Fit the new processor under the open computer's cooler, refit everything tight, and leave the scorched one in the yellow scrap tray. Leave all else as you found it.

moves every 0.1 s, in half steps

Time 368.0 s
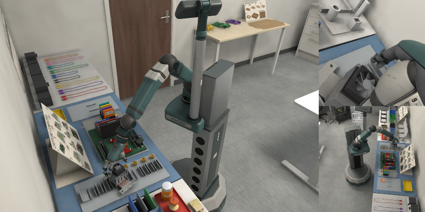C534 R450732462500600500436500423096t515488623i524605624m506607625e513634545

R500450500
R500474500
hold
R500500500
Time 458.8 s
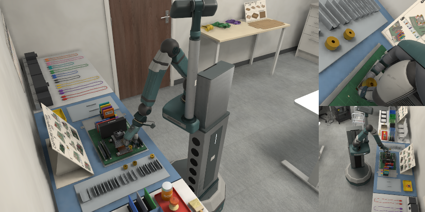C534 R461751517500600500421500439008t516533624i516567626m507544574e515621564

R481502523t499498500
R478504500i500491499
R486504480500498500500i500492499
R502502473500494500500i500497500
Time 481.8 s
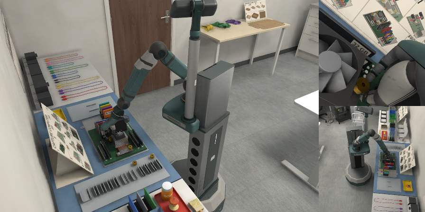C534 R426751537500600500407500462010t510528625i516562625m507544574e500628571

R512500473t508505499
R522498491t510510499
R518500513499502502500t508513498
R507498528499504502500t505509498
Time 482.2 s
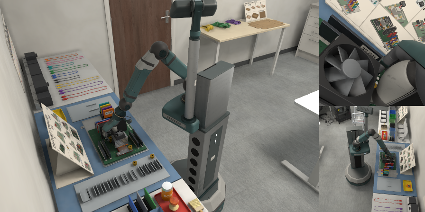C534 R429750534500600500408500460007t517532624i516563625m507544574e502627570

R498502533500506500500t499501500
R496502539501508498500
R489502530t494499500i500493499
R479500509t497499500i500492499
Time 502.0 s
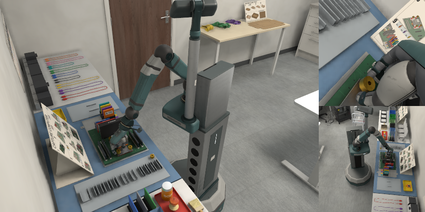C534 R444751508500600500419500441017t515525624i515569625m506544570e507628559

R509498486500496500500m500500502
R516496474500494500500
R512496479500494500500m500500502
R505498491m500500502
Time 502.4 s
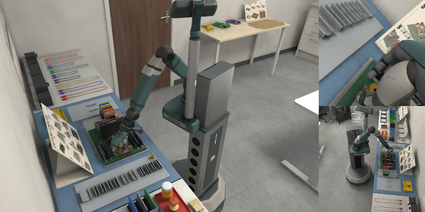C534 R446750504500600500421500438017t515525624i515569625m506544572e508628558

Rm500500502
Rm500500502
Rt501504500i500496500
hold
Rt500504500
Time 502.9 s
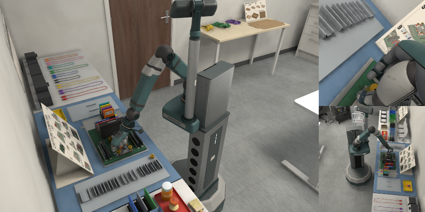C534 R446750504500600500421500438013t515528624i515567625m506543574e508628558

Rt500503500i500496500
Rt500499500i499500500
Rt501510497i502489497m500500499
Rt500502500i500498500m499500500
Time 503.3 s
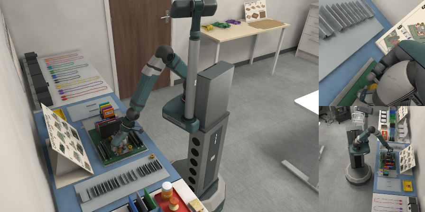C534 R446750504500600500421500438008t516530624i516563625m506543574e508628558

Rt501511497i502488497m500500499
Rt502521492i503480491m500500497
Rt500501500i500498500m501500500
Rt500507498i501495498m500500498
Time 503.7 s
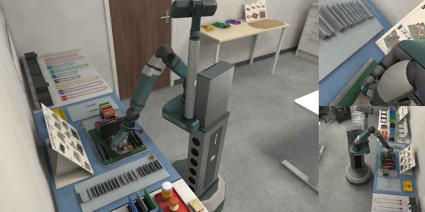C534 R446750504500600500421500438000t516540622i517553622m507543573e508628558

R504498501t498491503i498511503m500500502
R504498506
R500498517500504500500t499491503
R491500529500506500500t500496501i499504501
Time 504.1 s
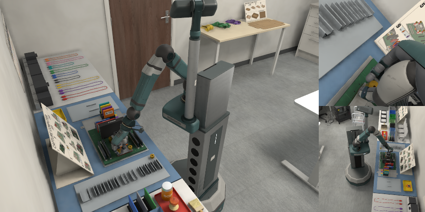C534 R446750506500600500420500439006t515532624i516562625m506544574e509627559

R487502534500508500500i500501501
R485504535500508500500
R480502520i500493499
R478500500i500490498
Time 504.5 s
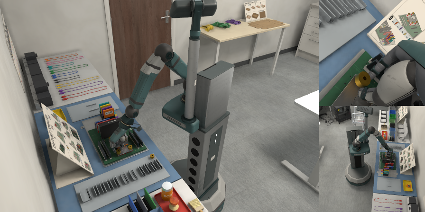C534 R443750510500600500418500443008t515532624i515565626m506544574e508627561

R489500479500498500500i501492498
R503500469500494500500i500497499
R511500464500492500500i500501501
R515502465500492500500t506506500i500502501
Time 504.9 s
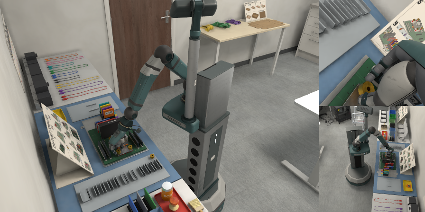C534 R444750505500600500420501440014t511523625i516561625m506544574e507628558

R520500482t507510499
R521498506t505511498
R512498524500502500500t501505499
R497500531500506500500t499500500
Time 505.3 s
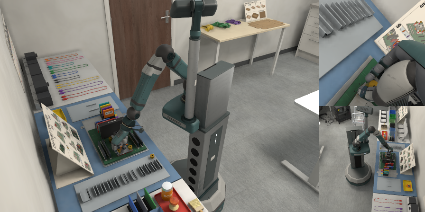C534 R446750506500600500421500439004t517534624i516563626m506544574e509627559

R487502534500508500500t498498501
R485502535500508500500
R481502521i499493498
R478502500t500499500i500491498
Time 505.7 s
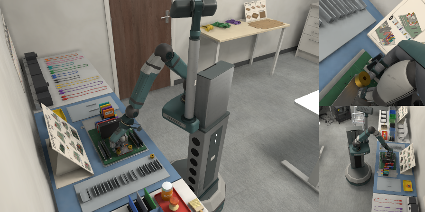C534 R443750510500600500418500442008t515532625i515565626m506544574e508627561

R486502480500498500500i500492498
R503500469500494500500
R513500464500492500500t501503499i500501500
R515500465500492500500t505506499
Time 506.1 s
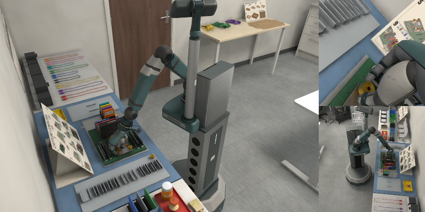C534 R444751505500600500420500439014t511524626i516561625m506544574e507628558

R520500482t506510498
R519498505t505511498
R512498524500502500500t502506498
R497500531500506500500t499500500
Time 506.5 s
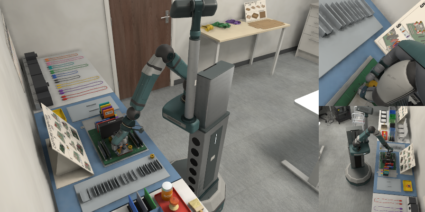C534 R446750506500600500421500439004t517534623i516563625m506544574e509627559

R487502534500508500500t498498501
R485502535500508500500t498497501
R481502521t499502499i500491498
R479502499t501509497i502484496m500500497
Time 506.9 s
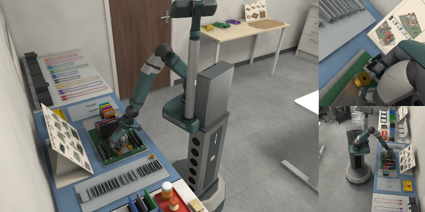C534 R443750510500600500418500442006t515533624i515564625m506543574e508627561

R489502479501498498500t501512496i502483495
R503500469500494500500t501509497i501491497m500500497
R512500462500492500500t505512497i501493498m500500497
R517500461500492500500t510514497i501494498m500500497
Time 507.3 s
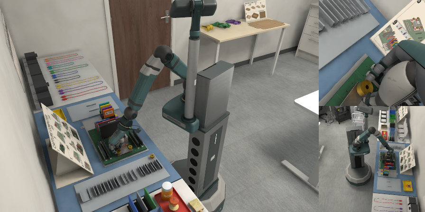C534 R443751506501600501420501440009t503527623i516558624m507544570e507628559

R522500476t511515497i501492497m500500497
R523498496t511516497i500496499m500500497
R508500518497502501500t503501500i499509503m500500503
R496500533497506501500
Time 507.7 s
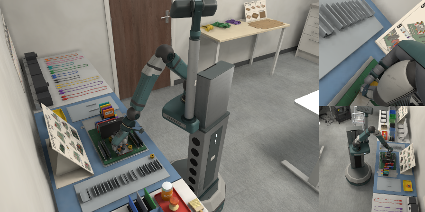C534 R447750505500600500421499439000t516537623i517557624m507543569e509627558

R491500531500506500500t500492502
R502502494500498500500i498503501m500500502 B500500500
Rm500500502
Ri499495499m500500502
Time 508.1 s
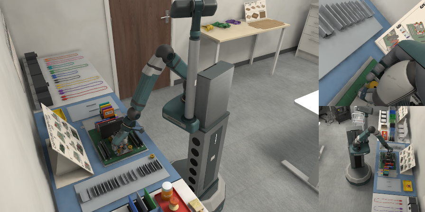C534 R447750505499600499421499439008t516531624i515564626m507543572e509627558

Rm500500502
Ri500498499
R497500507501502498500
R487500529501506498500
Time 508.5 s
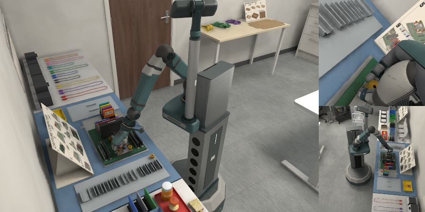C534 R446750506500600500420500439008t516531624i515563625m507543574e509627559

R476500542501510498500
R472502528
R478502500i501493499
R492500476500496500500i501494499
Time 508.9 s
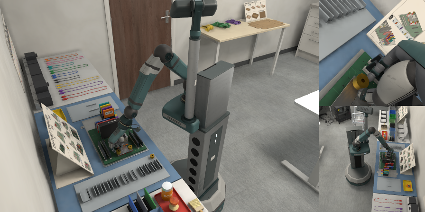C534 R442751509501600500418501443008t515529624i515562625m507543574e507628560

R506500468500494500500i500499500
R513500466500492500500t503504500
R516500470499492502500t505508500
R520500486t506511499i500501500
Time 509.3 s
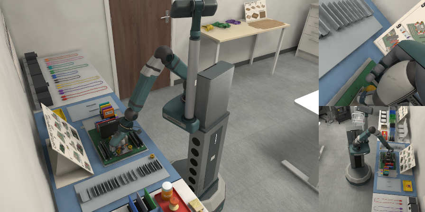C534 R444751503500600501421500438011t515527625i515562625m507543574e507629558

R520498510500500500500t504511498
R509498527500504500500
R494500532500506500500t499500500
R487502534500508500500t498497500
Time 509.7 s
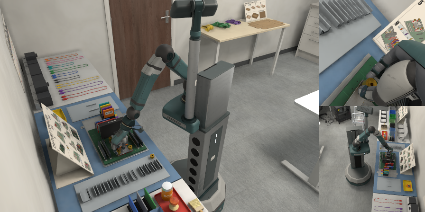C534 R445750508500600500420500440007t517534624i516568626m507544574e508627559

R484502532501508498500
R478502518i500492499
R479502494t499499500i500491498
R492500476500496500500i500493499
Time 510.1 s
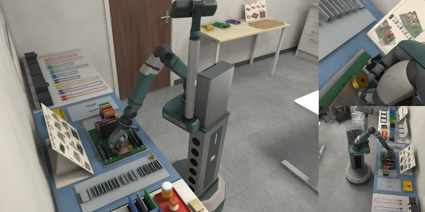C534 R441751509501600500418501443007t514530624i515561625m507543574e507628560

R506500466499494502500i500499500
R513500464499492502500t503503500i500501500
R516500470500494500500t506507500i500502500
R520500486500496500500t508511499
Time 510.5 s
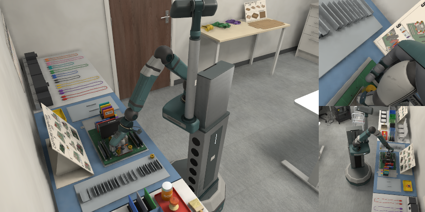C534 R444751504501600501421501439011t514526625i516561625m507544574e507629558

R519498507t505511498
R510498525500504500500t502506499
R494500532500506500500t499500500
R487502536500508500500t498497500
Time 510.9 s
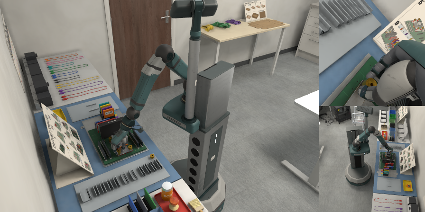C534 R445750508500600500420500440007t517534624i516567626m507544574e508627559

R487502536500508500500t498497500
R492502527t498498500i500492499
Ri500491498
Ri501491498
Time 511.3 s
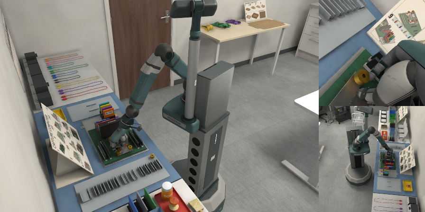C534 R443751512500600500418500443009t515531624i515565626m507543574e508627561

R504502501i501492498
Ri501492498
hold
R496500494i501492498
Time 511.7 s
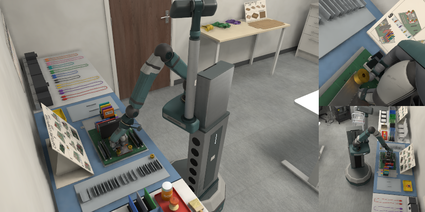C534 R443751512500600500418500443008t515531624i515564626m507543574e507627561

R486500486i501492498
R488500476500498500500
R501500468500494500500
R513500464500492500500t501501500i500499500
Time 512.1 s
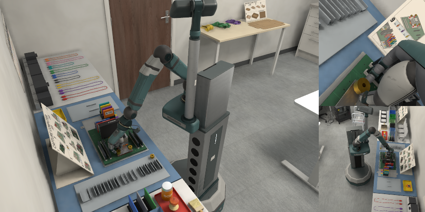C534 R442751507500600500419500441010t509526625i516558624m507543574e506628559

R516500463500492500500t505505500
R520500475t509509500i500500501
R522498498t508512499i499502501
R514498518t504510498i499504501
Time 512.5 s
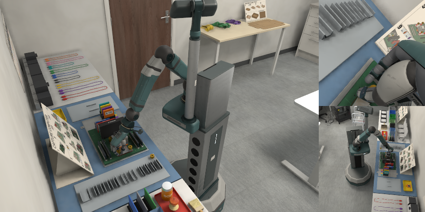C534 R446751504500600500421500439004t517533625i516559625m507543574e508628558

R501500530500504500500t500502499
R490502533500506500500t498498500i500503500
R485502539500508500500
R481502527501506498500
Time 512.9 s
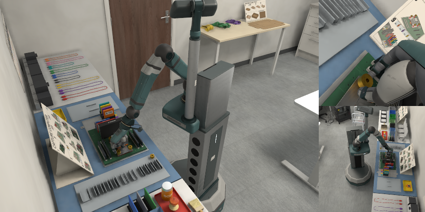C534 R444750510500600500419500442009t516532624i515569627m507544574e508627560

R476502506501504498500t499499500i500492498
R486502482500500500500i500492498
R500500470500494500500i500497499
R511498466500492500500i500500501
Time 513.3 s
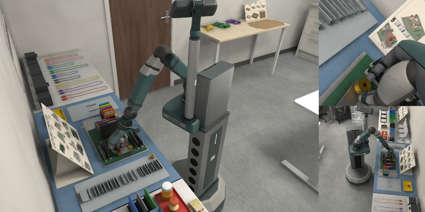C534 R442751507501600500419501441012t511526625i516561625m507544574e507628559

R513500464500492500500
R517500477t506509499
R522498498t506511499
R514498518t503510498
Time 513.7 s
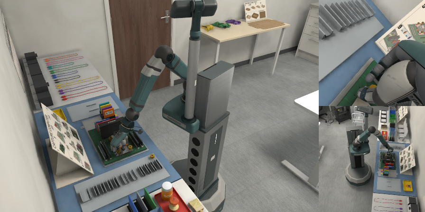C534 R446751504501600500421501439007t516531625i515562626m507544574e508628558

R501500530500504500500t500502499
R490502533500508500500t499499500
R486502537500508500500t498497501
R481502527500506500500i500494498
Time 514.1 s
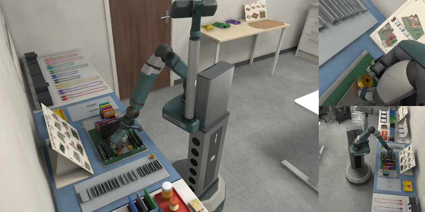C534 R444751510500600500419500442009t516532624i515569627m507544574e508627560

R476502506t499499500i500491497
R485502484501498498500i501492497
R500500470500494500500i500497499
R511498466500492500500i500501501
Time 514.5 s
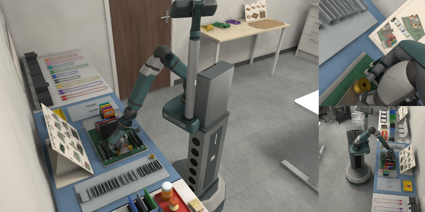C534 R442751507500600500419500441011t510526625i516560624m507544574e506628559

R514500463500492500500
R517500477t508508499
R523498496t510512499i500501500
R516498519498502499500t506511498
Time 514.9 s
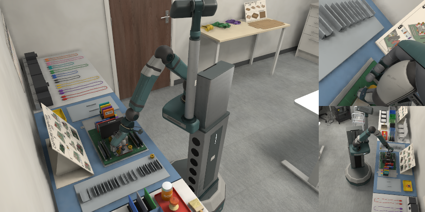C534 R446751504500600500421501438006t517532624i516562625m507544574e508628558

R503500531500506500500t502504499
R489502534500506500500t498499500
R484502537500508500500t497497501i499498500
R478502530
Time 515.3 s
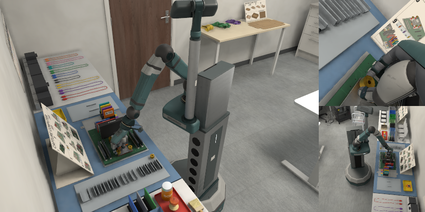C534 R444751510500600500419500442009t516532624i515570627m507544574e508627560

R472502513i499491498
R484502485i500491498
R499500470500496500500i500497499
R511500466500492500500i500501500
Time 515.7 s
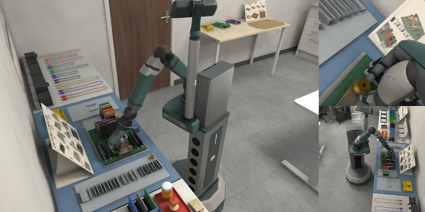C534 R442751507500600500419500441010t508527625i516560625m507544574e506628559

R516500463500492500500
R520502475500494500500t510507499
R523502496t514511499
R511502521499502502500t508511498
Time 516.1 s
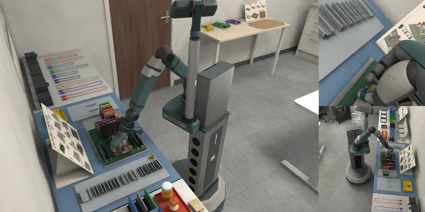C534 R446751504500600501421501438006t517532624i516562625m507544574e508628557

R496502539500508500500t501502499
R486500527t498499500
R486502510
R489500502t497498501i500494499
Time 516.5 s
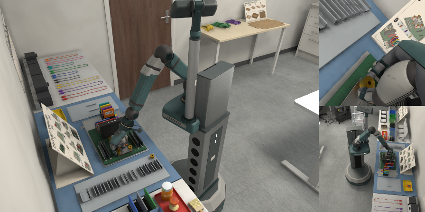C534 R444752508500600500419501441009t517530624i515566626m507544574e507628559

Ri500494499
Rt497501500i500494499
Rt497503499
R500500500t498504499
Rt500510498i501492498m500500499
Rt501515496i502487496m500500497
Rt502519494i503484494
